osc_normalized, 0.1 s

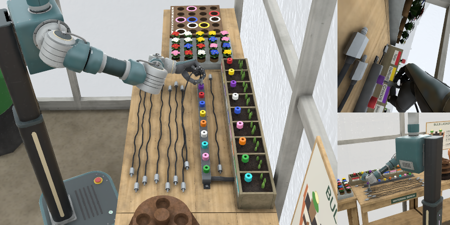R 646 -80 77, 44 -82 -36, 89 44 8, 3, tips 18 34 106, 18 59 108, 7 45 63, -10 44 55, -22 42 51. Base. Camera -40 -1353 1192, 28 69 -67, 92 -40 -3

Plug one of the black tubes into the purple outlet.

[-0.003, -0.003, -0.009, 0.000, 0.000, 0.000, 1.00, 0.000, 0.000, 0.000, 0.000, 0.000, 0.000, 0.000, 0.000, 0.000, 0.000, 0.000, 0.000, 0.000, 0.000, 0.000, 0.000, 0.000, 0.000]
